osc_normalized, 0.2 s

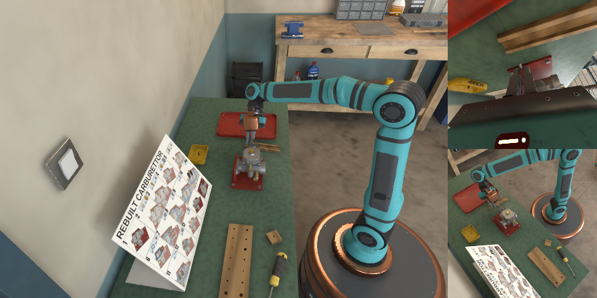R 652 -63 55, -6 56 -83, -99 -10 1, 8. Camera 338 846 871, 33 -67 -66, -91 -41 -4

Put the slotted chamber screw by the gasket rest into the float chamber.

[0.005, 0.058, 0.217, 0.060, -0.008, -0.271, 0.87]
